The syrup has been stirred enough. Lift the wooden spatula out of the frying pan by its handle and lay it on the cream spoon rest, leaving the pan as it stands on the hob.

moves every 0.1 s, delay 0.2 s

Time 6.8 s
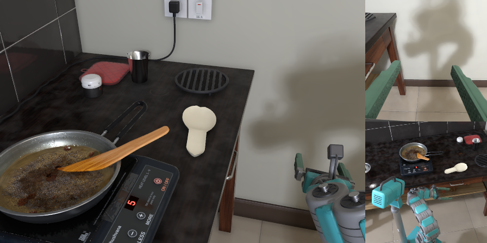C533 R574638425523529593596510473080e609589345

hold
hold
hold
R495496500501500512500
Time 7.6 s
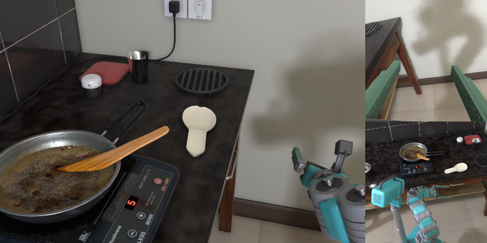C533 R570636425513532594587542474080e613588341

R475486500496500551500e518503484
R474486500493500551500e517502487
R474486500490500550500
R474486500485501549500
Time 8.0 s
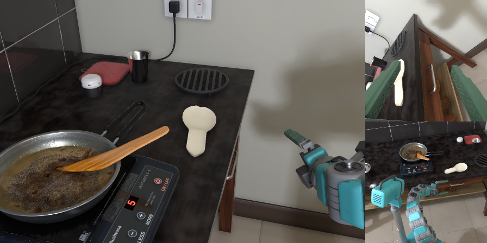C533 R558629425488536593533589470080e619589333

R474486500480502548500
R473485499477503547500
R473486499476504545500
R473487499473505543500
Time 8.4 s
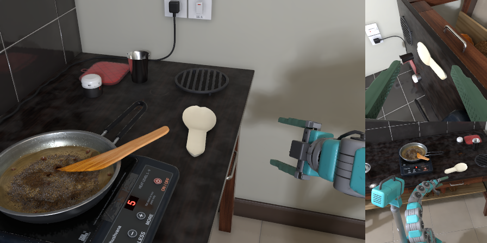C533 R547623424464542583466577446080e622586332

R473486499469506541500
R474487499466507538500e510491535
R474488498463508535500
R475487498461509533500
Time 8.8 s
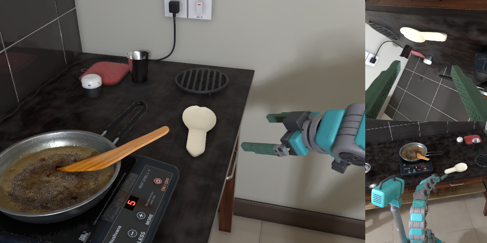C533 R535617423444548568428513432080e625582343

R475488498460510530500
R475488498458512525500
R475490497456513521500
R475489497456514519500
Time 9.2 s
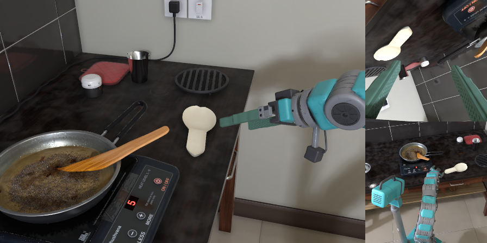C533 R524612422430555546428443460080e624579358

R476491497455514516500
R477491496454515512500e479495532
R478491497453516508500
R478492496453517504500
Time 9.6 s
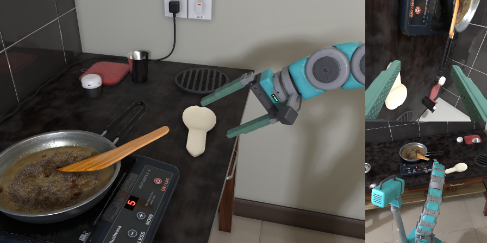C533 R513607421424561522445421526080e616575372

R479493496453518500500
R480495496455518497500
R482495497458517495500
R486495497467514495500
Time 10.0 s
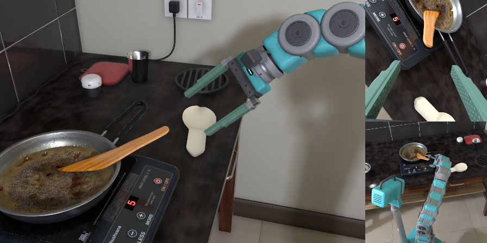C533 R503604419425566497462462584080e601574384

R490497498477510496500
R496498497487505498500
hold
hold
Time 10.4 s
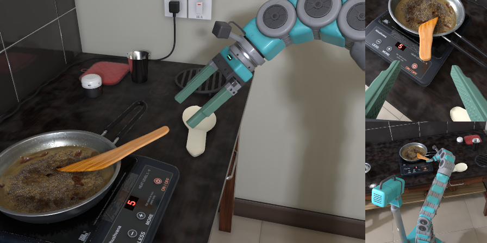C533 R498602418428567483476498597080e592575392

hold
hold
R502499500
R502498500
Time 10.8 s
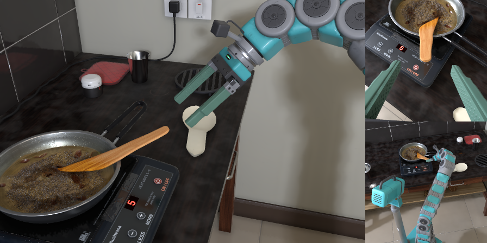C533 R498602418427567483476499597080e592575393

R502498500
hold
hold
R495505497500500500466
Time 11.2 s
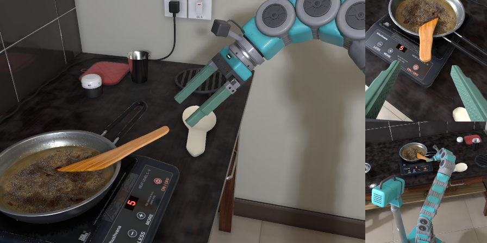C533 R498602418427567483476499597080e592575393

R487512495
R481517494
R479520494
R481520494
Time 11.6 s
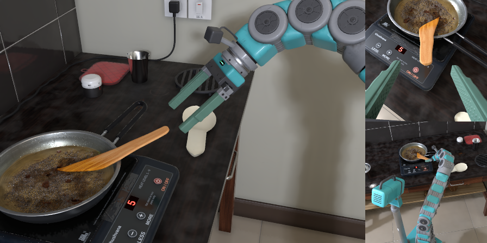C533 R493607417428567483476499597078e589576392

R484515496
R488512496
R490509497
R495505498
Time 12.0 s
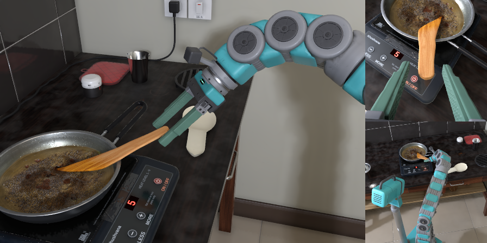C533 R485615415428567483476499597046e584578391

R499501499
hold
R502498500500500500460
R502499499500500500460
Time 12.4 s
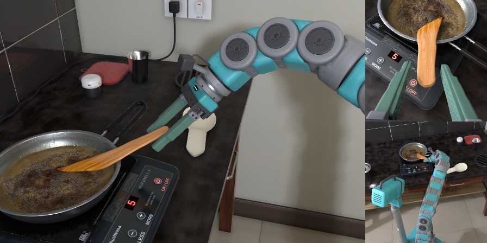C533 R483616414427567483476499597046e583578391

R501499499500500500460
hold
R501499500500500500460
R501499500500500500466
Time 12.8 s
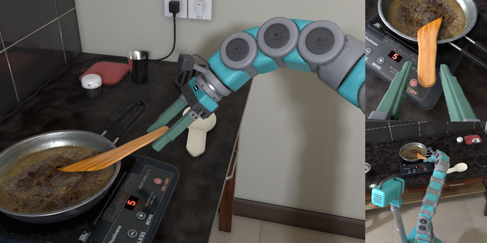C533 R483616414428567483476499597034e583578391

hold
hold
hold
hold
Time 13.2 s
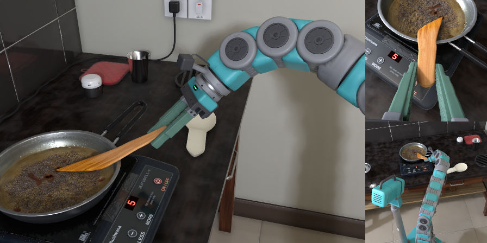C533 R483616414428567483476499597026e583578391

hold
hold
hold
Re503502504
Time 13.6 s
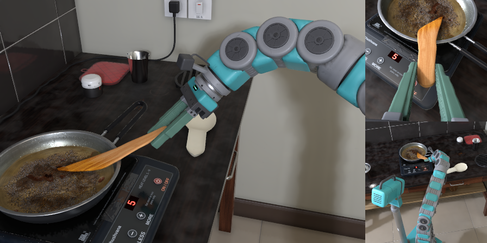C533 R483616414428567483476499597026e583578391

hold
Re503503505
R502496500500500501500
R502486501499500504500
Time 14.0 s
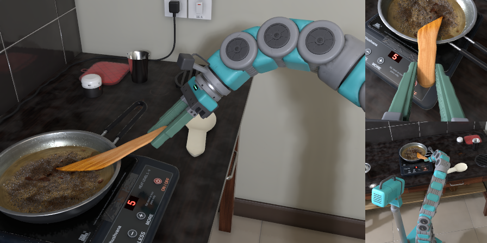C533 R483616414428567483476499597026e584579393

R504475503498500508500
R509464506497500512500
R513461509497503513500
R515472510498509510500
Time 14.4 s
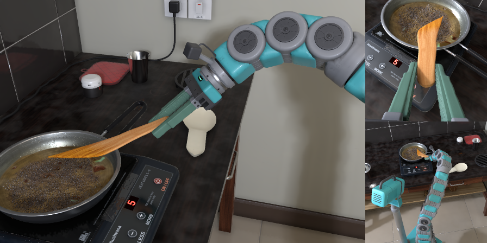C533 R485606416421558481476499597026e589579395

R514485510499515506500
R515492510500517503500
R515495511500518502500
R517497511500519502500
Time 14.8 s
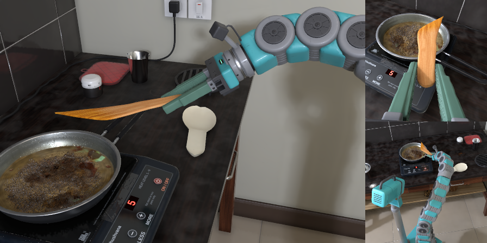C533 R491598420413549496495499600026e600577388

R519498512500519502500
R520500512500519501500
R520500512499519501500
R518502512499519501500
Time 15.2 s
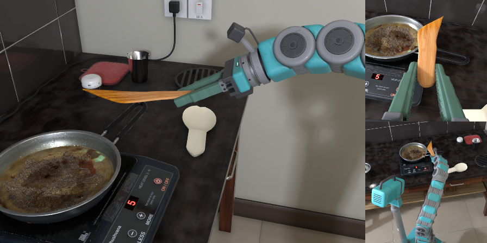C533 R498598425414546522524499597026e606575373

R517503512500519501500
R515506511500519501500
R513507511500518502500
R511510511500518503500
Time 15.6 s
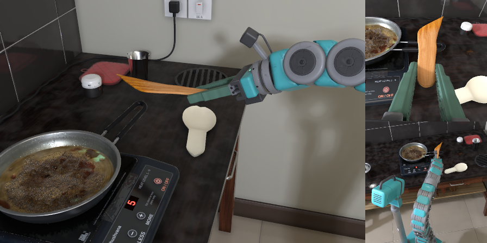C533 R506600430423545545551501586026e603574356

R510513512502516504500
R505518512505510507500
R500524512507507510500e496517494
R495531512508507510500e492519501
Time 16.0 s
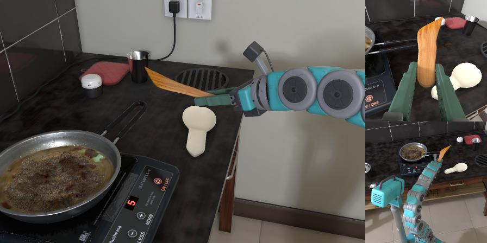C533 R509606436431537563568503573026e598579346

R492534512508507510500e492518513
R489536510508506510500e491517524
R490535509507507508500e488516529
R492528506506508506500e484515523
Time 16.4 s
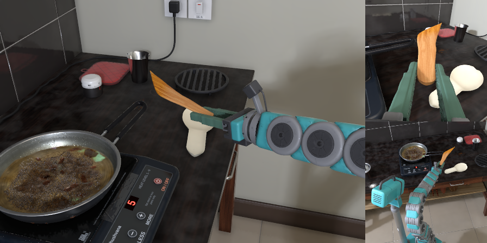C533 R506620441433518572574506567026e596586353

R497520504503509504500e483511514
R501515503500509502500e483506503
R502512502498509500500e481502494
R502511502497509498500e479501487
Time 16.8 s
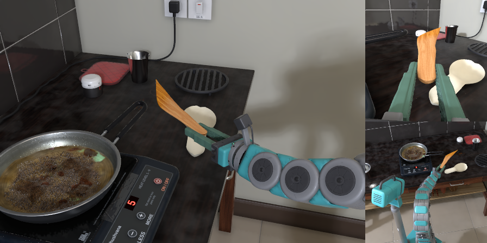C533 R505630443442510581582508557026e590591359

R503509502497510498500e478501485
R504509501497510498500e480502486
R505508501497509499500e482502490
R505506502497509499500e486500496
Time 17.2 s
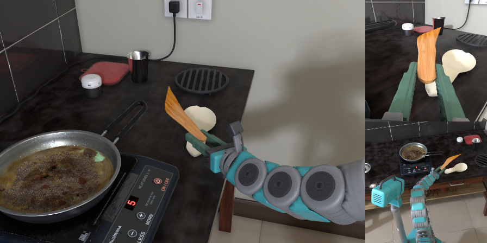C533 R506634444455516588589508544026e581591354

R505506502497509499500
R505508501497509499500
R506508501497510498500
R506508501497510498500
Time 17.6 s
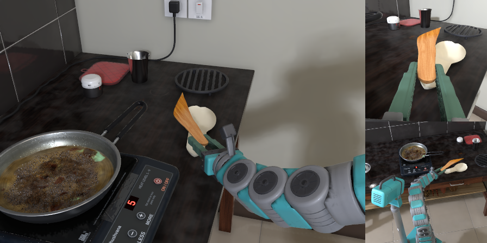C533 R508637445468521592595508531026e576591354

R506506501498509499500
R505505500498508499500
R504504500498506499500
hold
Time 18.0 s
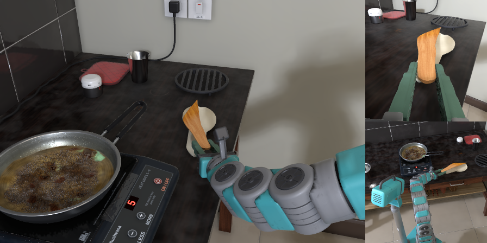C533 R510641445481526595598507518026e572591358

R501501501500501500500
hold
hold
hold
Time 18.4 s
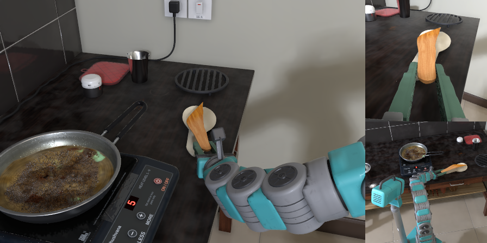C533 R511642445484527595599507515026e570591359

R501504500
R501509500499500500500
R500511500498501500500
R500511500
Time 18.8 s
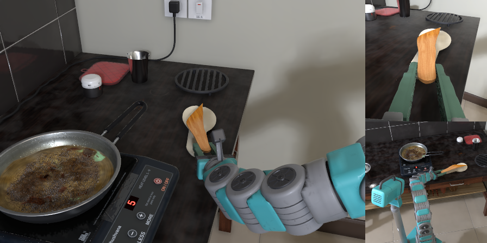C533 R511644445484527595599507515026e570592359

R501509500499500500500
R501506500
R501503501
hold
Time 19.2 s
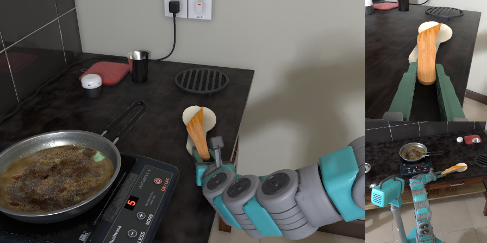C533 R510648445485529595599507514026e568593360

R501499500
hold
R501499500500500500518
hold
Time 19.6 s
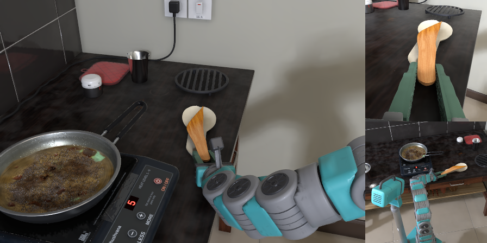C533 R510648445485529595599507514026e568593360

hold
hold
hold
hold
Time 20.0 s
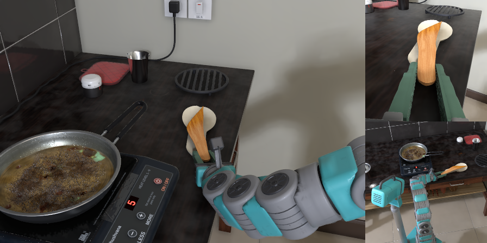C533 R510648445485529595599507514035e568593360

hold
hold
R501498499500500501536
R502493492
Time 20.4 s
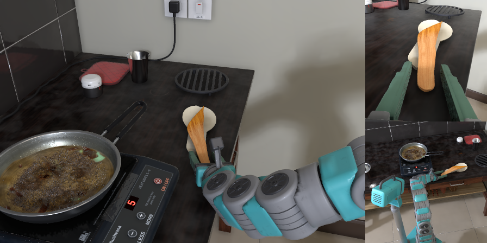C533 R510648445485529595599507514044e568593360

R503487484499500500500
R504483478496500499500
R505481476492500498500
R505482477488500498500
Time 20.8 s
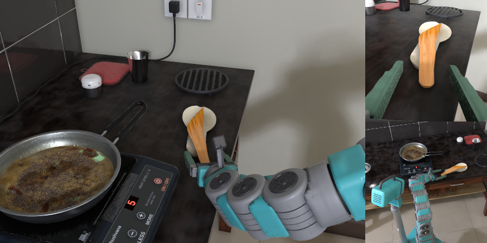C533 R511643439484531594599507514080e573590359

R505483479486501498500
R504487483487500497500
R503491488491500498500
R502496494496500499500
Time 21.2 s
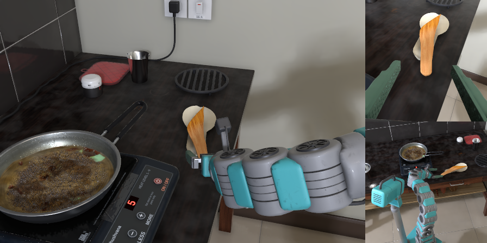C533 R513636429485550585599507513080e582584365

hold
hold
hold
hold
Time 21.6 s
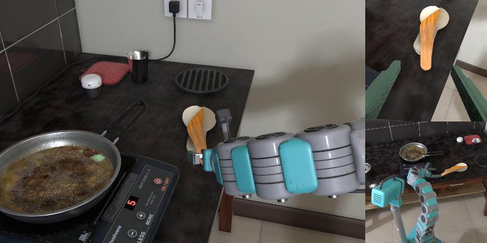C533 R513635428486553584599506513080e582583366

hold
R500499501
hold
hold
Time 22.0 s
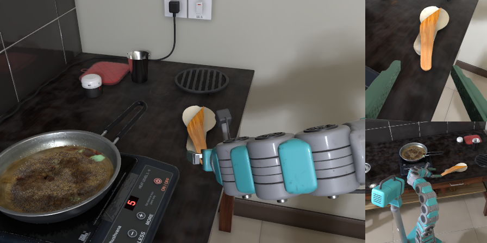C533 R513635428486553584599506513080e582583366

R501499500
hold
hold
hold
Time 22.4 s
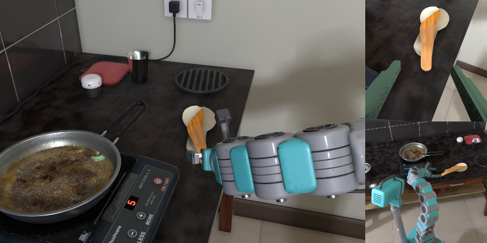C533 R513635428486553584599506513080e582583366

hold
hold
hold
hold
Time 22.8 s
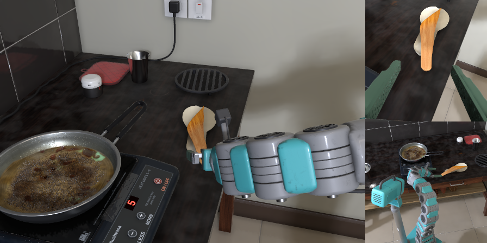C533 R513635428486553584599506513080e582583366

hold
hold
hold
hold
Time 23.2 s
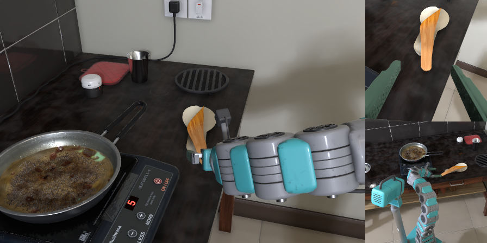C533 R513635428486553584599506513080e582583366

hold
hold
hold
hold
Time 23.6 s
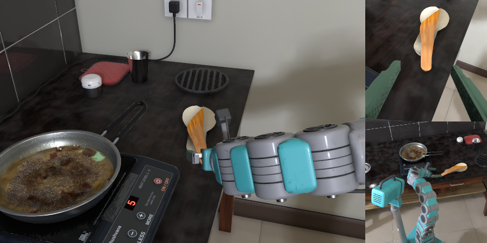C533 R513635428486553584599506513080e582583366

done
